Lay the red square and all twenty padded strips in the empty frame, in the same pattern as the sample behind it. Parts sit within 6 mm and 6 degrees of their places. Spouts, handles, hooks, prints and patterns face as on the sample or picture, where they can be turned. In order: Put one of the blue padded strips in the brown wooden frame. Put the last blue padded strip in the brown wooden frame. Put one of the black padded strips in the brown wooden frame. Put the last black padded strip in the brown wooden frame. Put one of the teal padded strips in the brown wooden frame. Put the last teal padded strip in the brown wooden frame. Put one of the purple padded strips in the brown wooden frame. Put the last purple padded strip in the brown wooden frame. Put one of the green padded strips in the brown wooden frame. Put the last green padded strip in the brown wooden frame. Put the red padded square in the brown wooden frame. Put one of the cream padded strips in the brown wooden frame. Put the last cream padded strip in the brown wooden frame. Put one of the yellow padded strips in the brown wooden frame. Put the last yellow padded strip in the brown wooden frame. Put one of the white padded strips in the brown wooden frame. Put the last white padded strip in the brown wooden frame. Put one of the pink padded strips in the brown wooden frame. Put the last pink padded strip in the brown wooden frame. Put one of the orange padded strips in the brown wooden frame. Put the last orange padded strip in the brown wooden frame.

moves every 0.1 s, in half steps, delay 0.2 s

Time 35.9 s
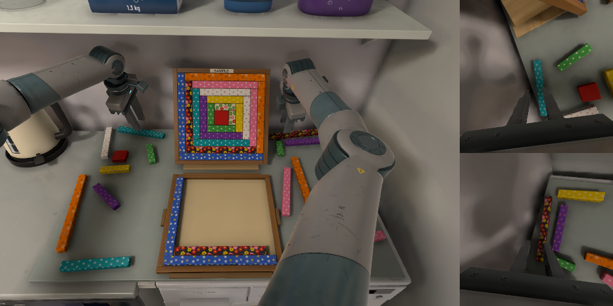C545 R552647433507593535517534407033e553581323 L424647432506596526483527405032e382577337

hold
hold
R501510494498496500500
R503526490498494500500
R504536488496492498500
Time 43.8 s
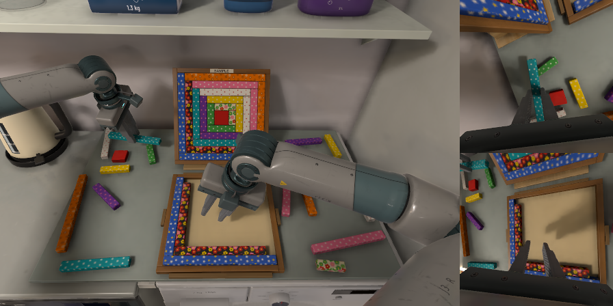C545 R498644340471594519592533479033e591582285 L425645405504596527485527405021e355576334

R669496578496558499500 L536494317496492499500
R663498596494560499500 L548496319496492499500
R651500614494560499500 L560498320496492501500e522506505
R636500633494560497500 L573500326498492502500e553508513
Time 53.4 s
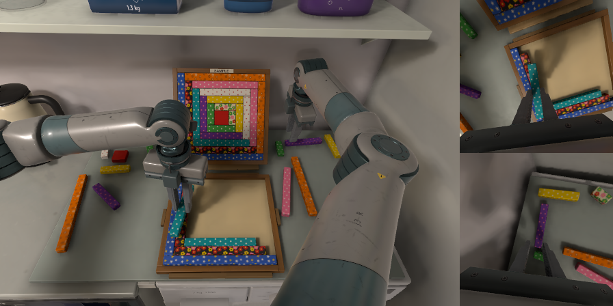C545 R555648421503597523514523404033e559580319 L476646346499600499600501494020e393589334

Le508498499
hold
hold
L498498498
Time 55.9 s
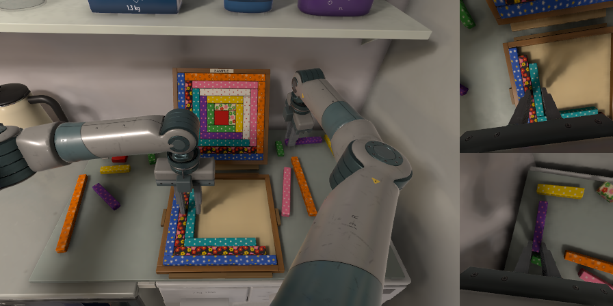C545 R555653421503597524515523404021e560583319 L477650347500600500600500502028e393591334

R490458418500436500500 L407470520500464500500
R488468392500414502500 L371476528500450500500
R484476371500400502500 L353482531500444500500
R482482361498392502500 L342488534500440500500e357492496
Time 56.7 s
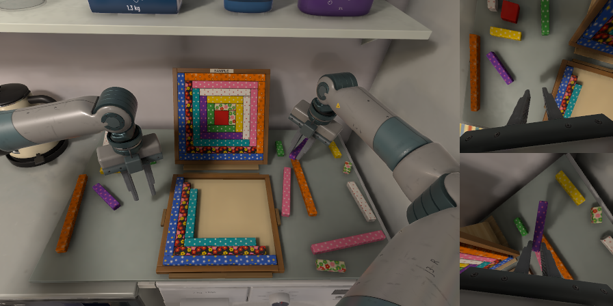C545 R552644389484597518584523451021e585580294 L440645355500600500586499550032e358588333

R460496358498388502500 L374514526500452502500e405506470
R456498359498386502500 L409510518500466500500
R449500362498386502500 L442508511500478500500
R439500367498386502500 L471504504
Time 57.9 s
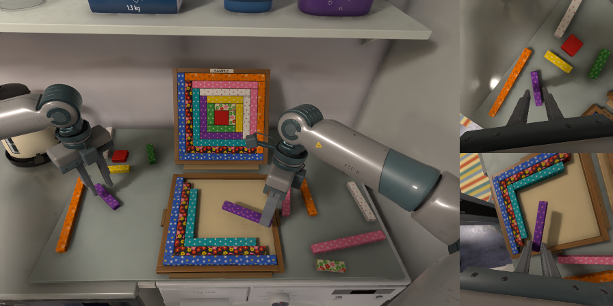C545 R521646334488597480525523594021e589582288 L415648360500600500565500576032e337589327

R455504490500460502500
R476500495
hold
R496498498500498500500
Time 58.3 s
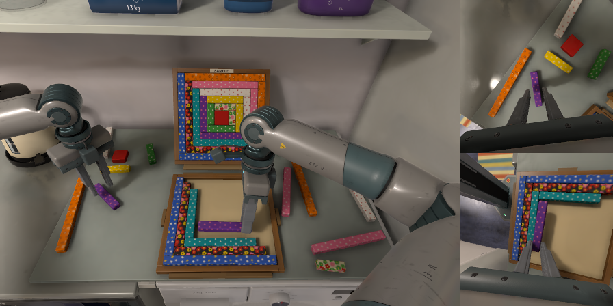C545 R511647332494597476497523597021e583584296 L415647360500600500565500576032e338589327

hold
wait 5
R496512501 L498512498
R494526501 L498524498
R492532501 L498534498
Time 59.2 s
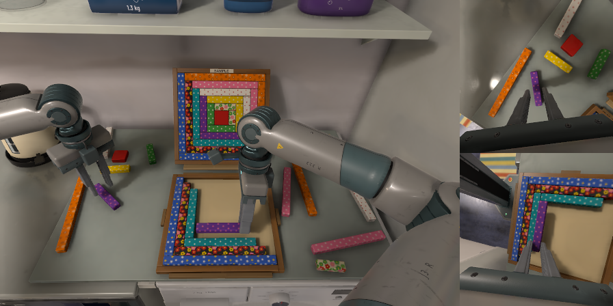C545 R511647332494597476497524597021e583584296 L415647360500600500565500576032e338589327

R492528497 L500534498
R491520493 L500528498
R489510489 L500520498
R491504489 L498512498
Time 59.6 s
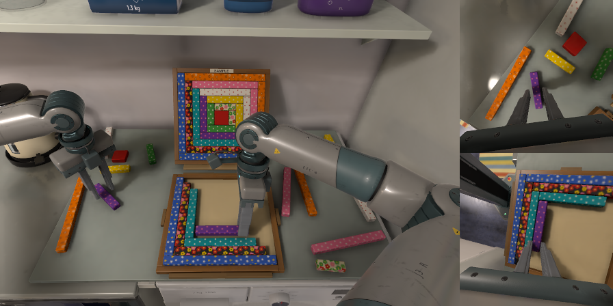C545 R510652332494597476497524597021e582586297 L416653360500600500565500576032e338592326

R493500493500500498510 L498506498500500500477
R497500496500500498508
hold
R498498498
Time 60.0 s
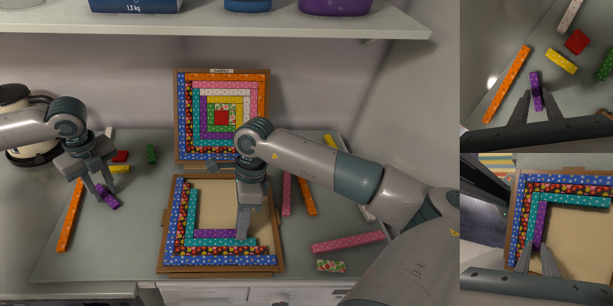C545 R509653331494597476497524597031e582587297 L416655360500600500565500576021e338593326

R498496498 L498496498
R498484498 L498488498
R500470500 L500476498
R508460499500504500500 L508462497500502500500
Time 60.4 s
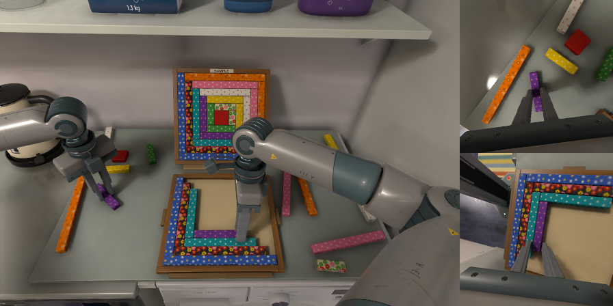C545 R509653331495597476497524597029e582587297 L416655360500600500565500576020e338593326

R522456503500512500504 L525454493500508500500
R555462511500530500500 L562454486500522500500
R589470528498548500500 L602458479500536500500e586476533
R614478553498564500500 L639466472500550500500e622474540
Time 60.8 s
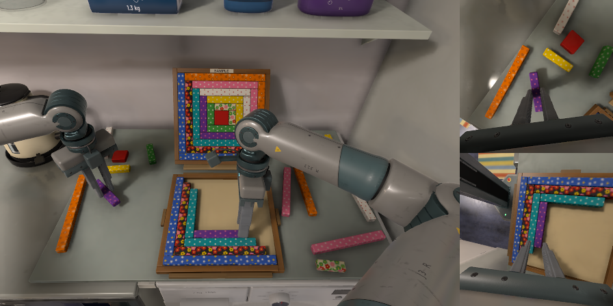C545 R512647332493597477502523597033e584584295 L419649360500600500568500573020e341590328

R622482582498574500500 L661474468500556500500
R613488609498580498500 L672484466500560500500
R598492632496582498500 L674492466500562498500
R576496649497582496500e465494556 L674502464500562498500
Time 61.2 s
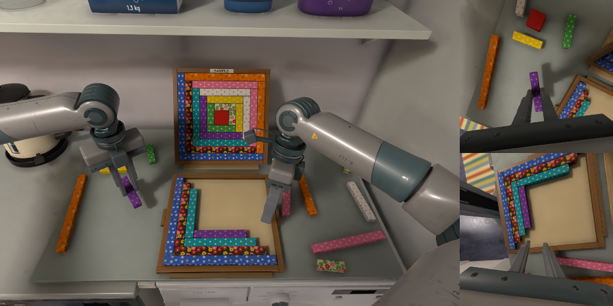C545 R531644343485597479538525589033e590581288 L443644356499600500586501551020e362586334

R560498659499584496500 L670508466500562498500
R545502667499584494500 L655510468500556498500
R534506670499584494500 L635512471502548498500
R524510671499582492500 L596510478502534498500
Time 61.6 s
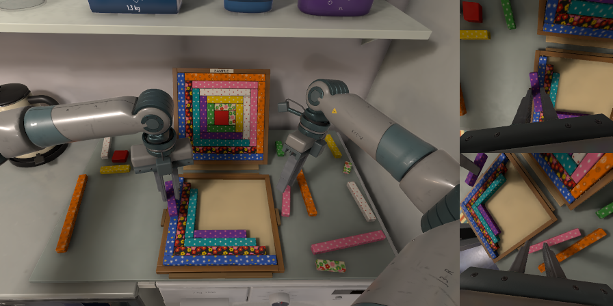C545 R541644365478596484570527566033e586580294 L467645352499600499597501523020e381585336

R515512667499578492500 L558506485502522498500
R508512654501572492500 L527502491
R503512635501564492500
R499508599501548492500
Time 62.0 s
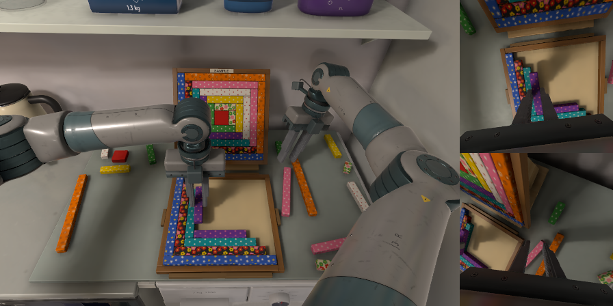C545 R545646395475597493594526524033e567580314 L484647349499600500600501503020e400585334

R498506562501532494500
hold
hold
R498496502
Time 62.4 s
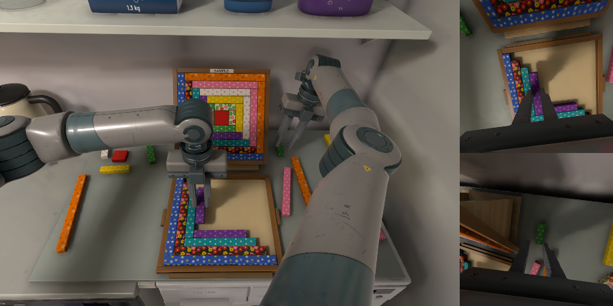C545 R546647408477597498597523503033e553579324 L484647349500600500600500502020e401585334

hold
hold
hold
hold
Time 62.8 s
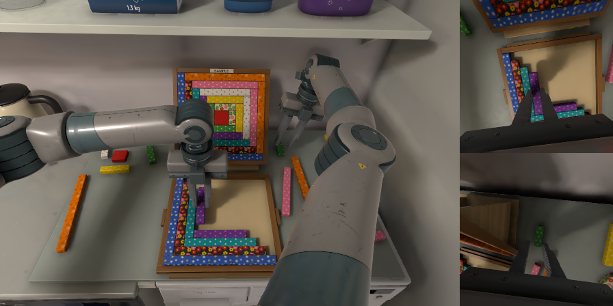C545 R546647409477597499597523502033e552579324 L484647349500600500600500503020e401585333

hold
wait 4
R495496493
hold
hold
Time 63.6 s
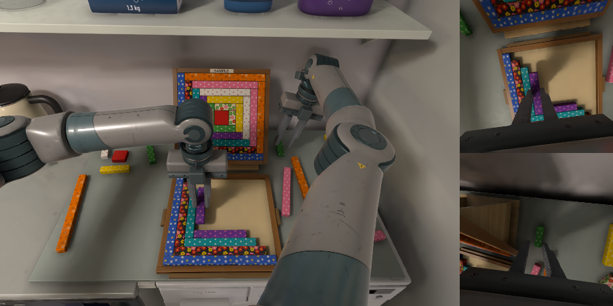C545 R545647409477597499597523502033e552579324 L484647349500600500600500503020e400585334

hold
hold
L500510498e502502498
L501522496500502498500e502510498
L499528494
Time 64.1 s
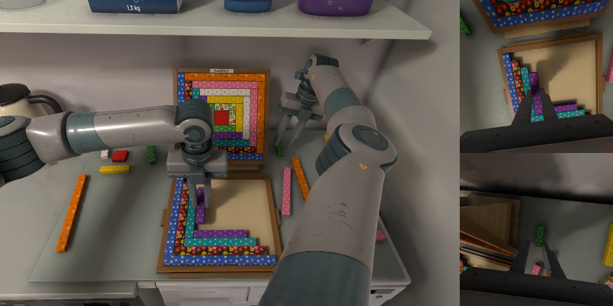C545 R545647409477597499597523502033e553579324 L484647349500600500600500503020e400585334

L495526491
L491518489
L489510489
L491504491
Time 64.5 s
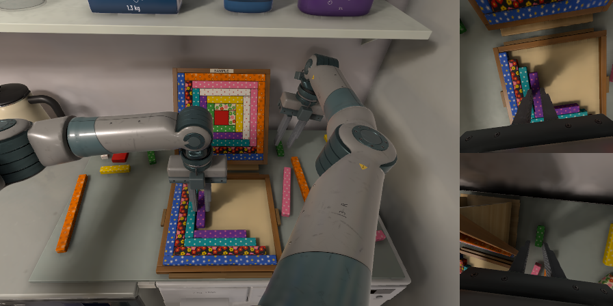C545 R545647409477597499597523502033e553579324 L484651348500600500600500502020e400587333

L493500493500500500510
L497500496500500500508
L497496496
L498488498
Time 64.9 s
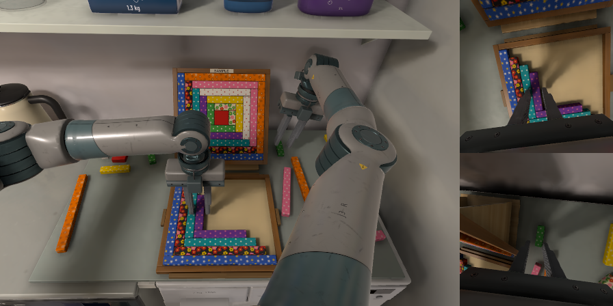C545 R545647409477597499597523502033e553579324 L483652347500600500600500502028e399588333

L496478498
L488470498500498500500
L472468500500498500504
L436470510500494500500
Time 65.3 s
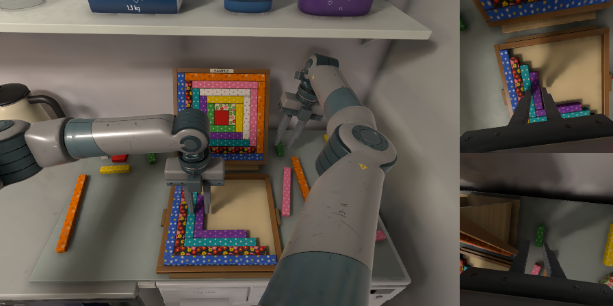C545 R545647409477597499597523502033e553579324 L483650347500600500600500502028e398587334

L400472521500490500500
L371476544498484500500e385488513
L357480564498482500500
L361486591498480502500
